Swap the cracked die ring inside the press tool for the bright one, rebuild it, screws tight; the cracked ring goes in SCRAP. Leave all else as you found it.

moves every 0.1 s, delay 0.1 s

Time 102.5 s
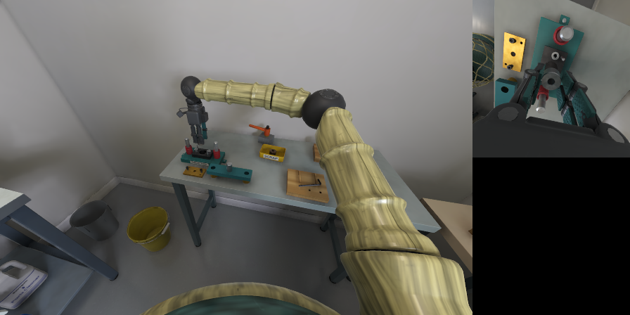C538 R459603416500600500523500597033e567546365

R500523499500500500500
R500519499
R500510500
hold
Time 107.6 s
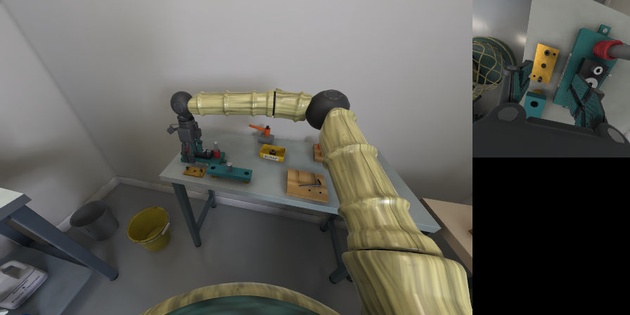C538 R453611390500600501523500597072e570546365

R499519496
R500511499
hold
hold
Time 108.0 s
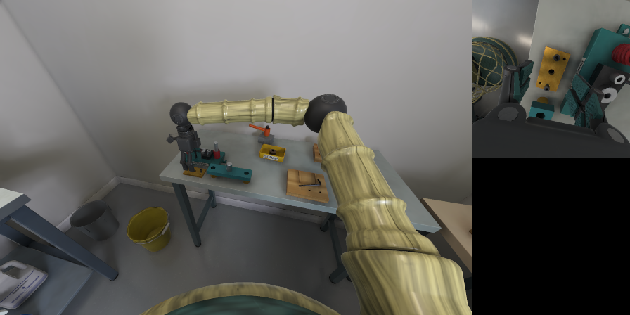C538 R453616389500600500523500597072e570548365

R500489501
R500480503
R503478513
R506483526
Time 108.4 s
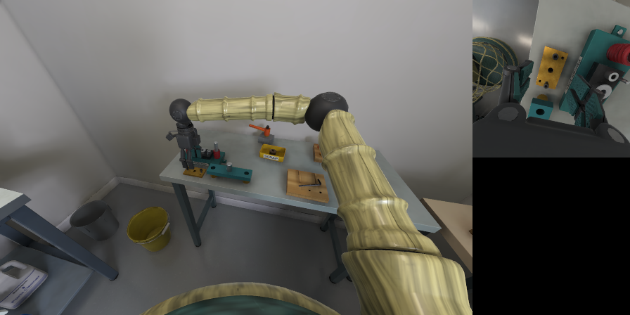C538 R453610390500600500523500597072e570545365

R509490541
R511498548500500500476
R510502545e495510503
R508505536e495510503
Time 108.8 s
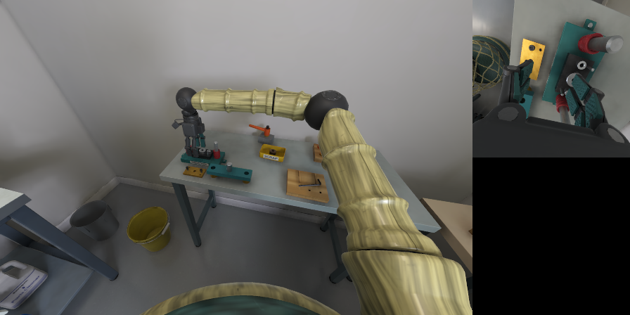C538 R457607408500600499523501597061e568547365

R504511521e496510503
R501517509
R500518502
R500516500
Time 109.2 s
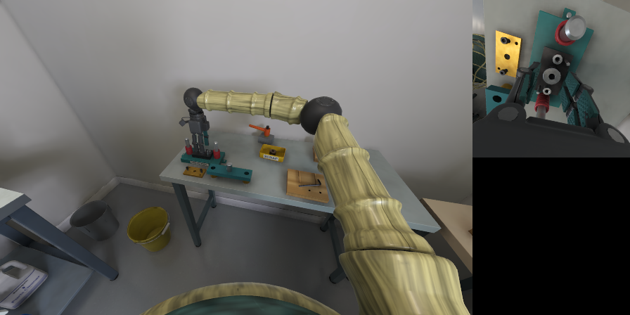C538 R459613417500600499523501597048e568551366

R500509499
R500503499
hold
R500500500500500500460
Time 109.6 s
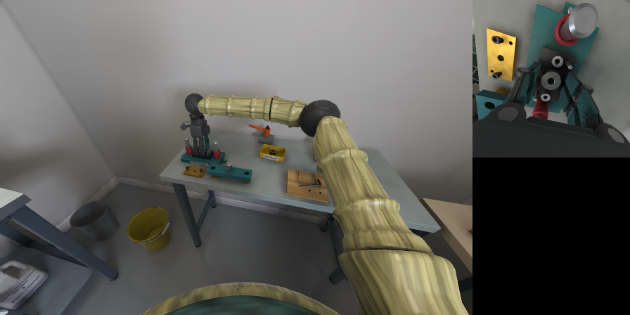C538 R459616417500600500523500597048e568552366

R499500500500500500460
R499500499500500500460
R500500500501500499466
hold
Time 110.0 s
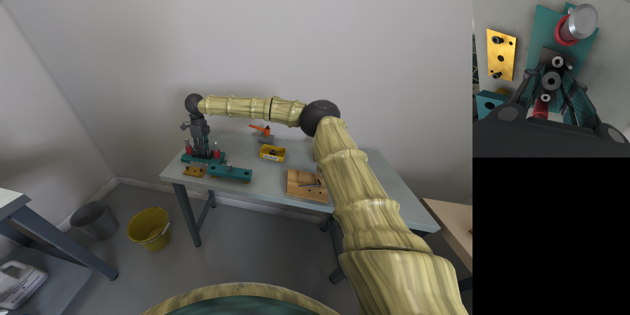C538 R459616417500600500523500597033e567552366

R500500500500500500500
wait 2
R500503500
R500507500
R500510500
R500513500
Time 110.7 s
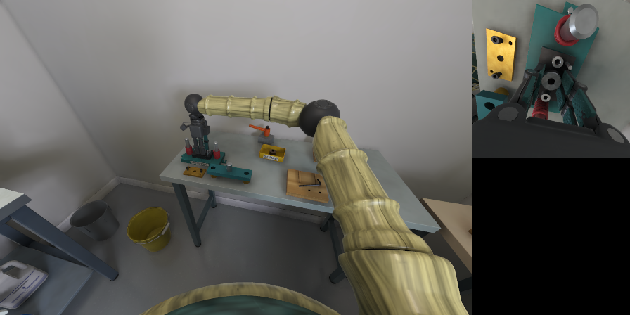C538 R459616417500600500523500597033e567552367

R500514500
R500516500
R500517500
R500517500
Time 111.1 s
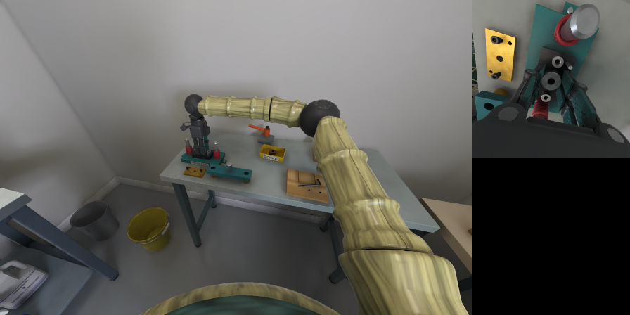C538 R459617417500600501523499597033e567553367

R500517500
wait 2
R500513500
R500509500
R500505500
R500501500499500500513
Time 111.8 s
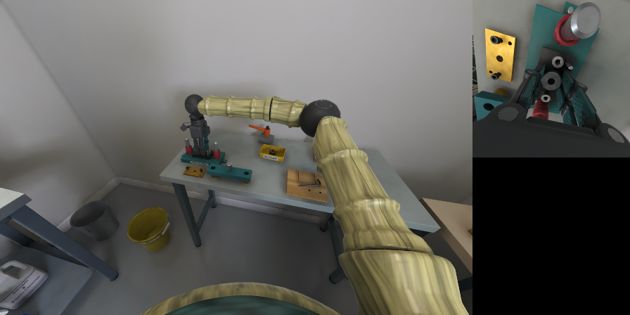C538 R459616417500600501523499597033e568552366

hold
hold
hold
R499498500
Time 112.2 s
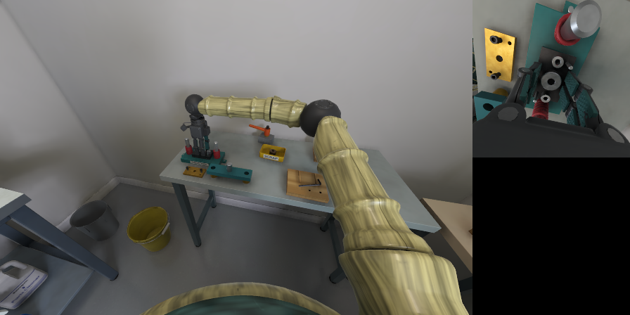C538 R459617417500600500523500597046e568552366

R499490500
R500482499
R499479495
R498480490
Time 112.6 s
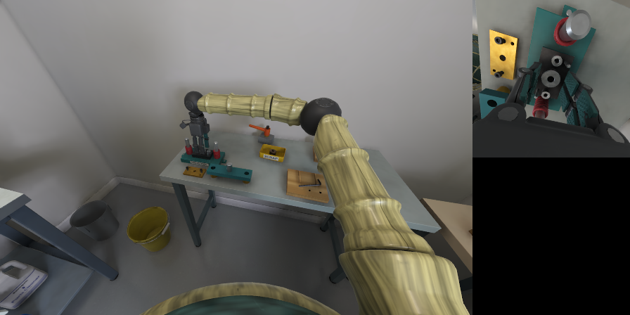C538 R459610416500600500523500597046e568549366

R494488477
R491495464500500500526
R490499455
R490502454e503497499
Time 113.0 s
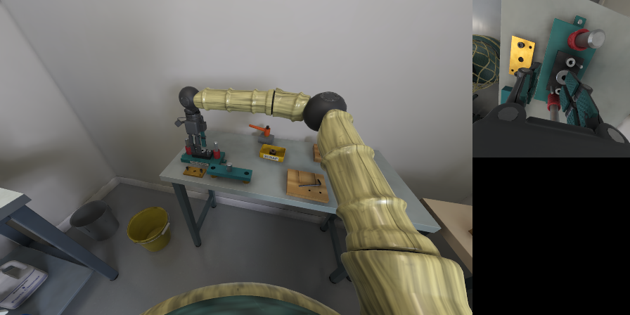C538 R456607404500600501523499597058e570545364

R492509462e501503501
R494517474
R497521487
R499519496
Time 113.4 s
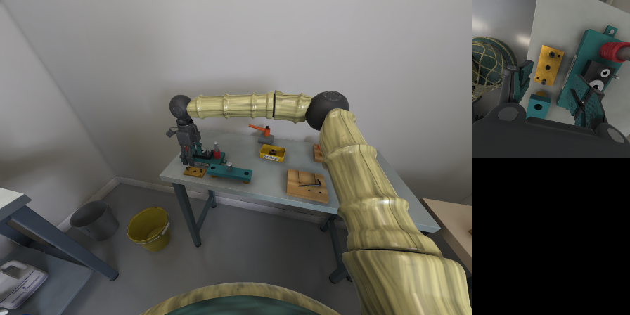C538 R453612390500600501523499597072e570547365

R500511500
R500504500
hold
hold
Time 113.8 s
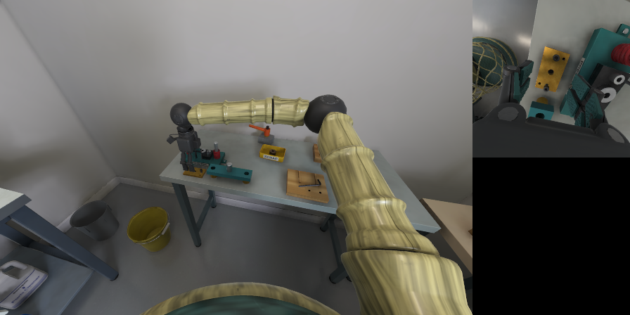C538 R453616389500600500523500597072e570548365

R500509500
R500517500
R500520499
R500519499
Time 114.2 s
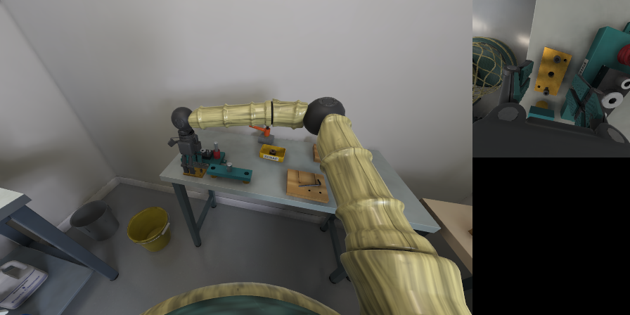C538 R453622389500600500523500597072e570551366

R500517500
R499514500
R499508500
R500502500
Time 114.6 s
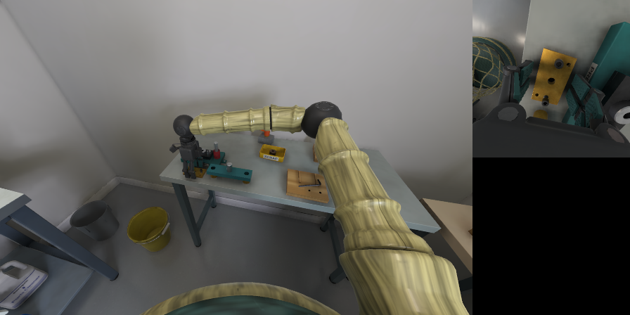C538 R453628389500600500523500597072e569554366

hold
R500500500500500500460
R500500500500500499460
R500500500500500499460
R500500499500500500460
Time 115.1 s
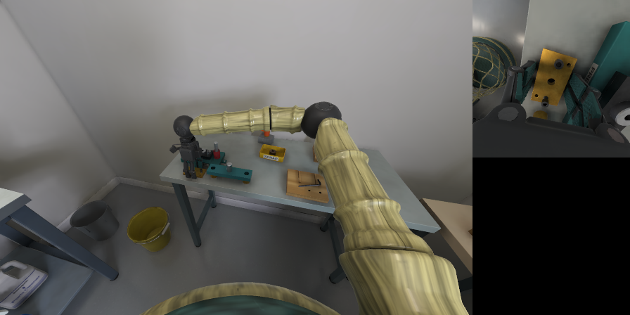C538 R453628389500600500523500597053e569554366

R500500500500500500490
R500500500500500500490
R500500500500500500490
hold
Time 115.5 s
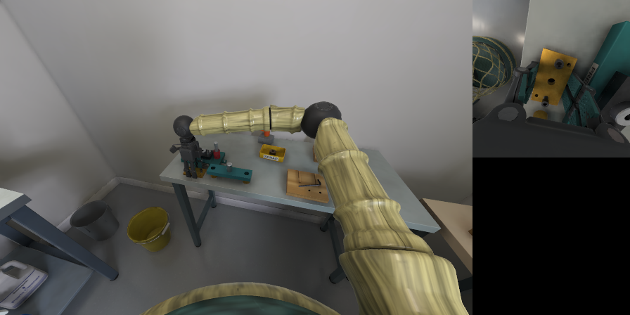C538 R453628389500600500523500597053e569554366

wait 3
R500496500
R499492500
R499488499
R500486499
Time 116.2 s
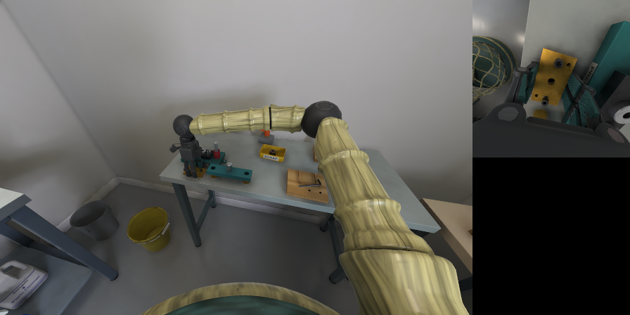C538 R453627389500600500523500597053e569552366

R500479500
R500473500e501492498
R500475499e502493498
R500483500e501493498
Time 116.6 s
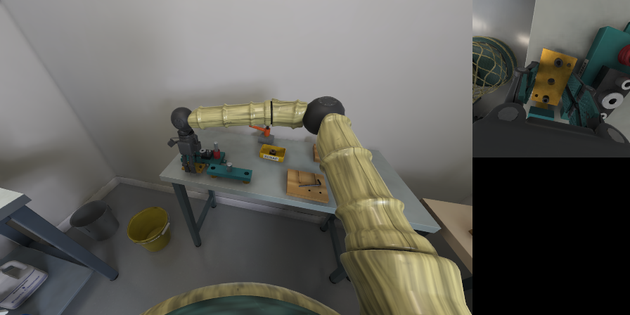C538 R453617389500600500523500597053e570549365

R500491500e500495499
Re499499500
hold
R499498500
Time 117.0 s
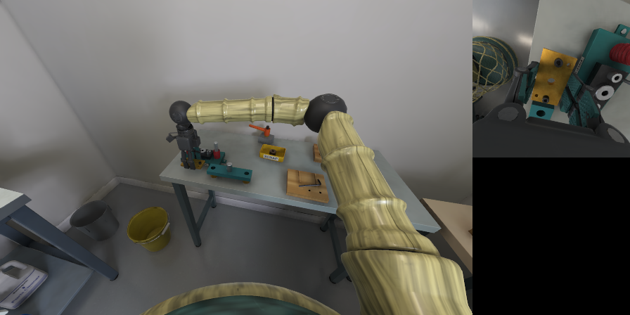C538 R453614389500600500523500597053e570548365

hold
hold
hold
R500489500
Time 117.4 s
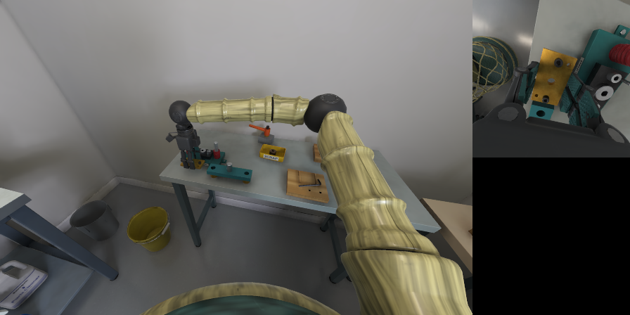C538 R453614389500600500523500597053e569548365

R501478501
R503472509
R505474520
R508484535
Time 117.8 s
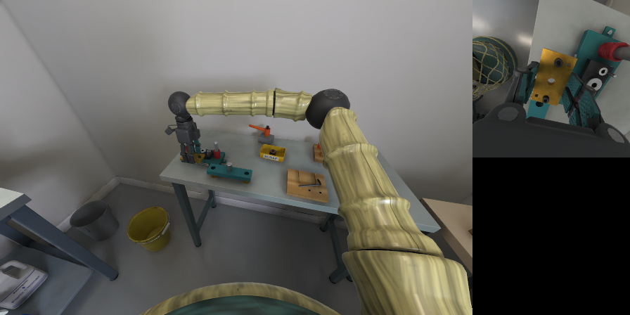C538 R454604394500600500523500597053e570543364

R510494546
R510499547
R509500541
R506504526
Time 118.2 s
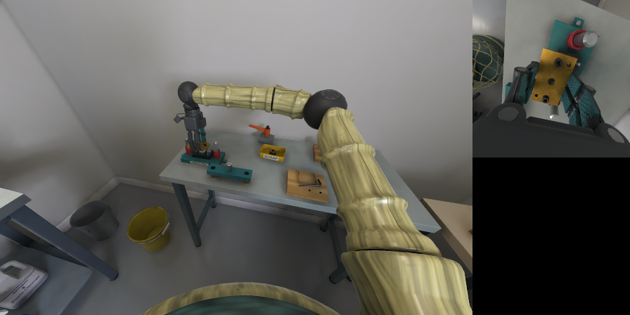C538 R458603413500600499523501597053e567545364

R503508512
R500510504
R499510500
R499506499
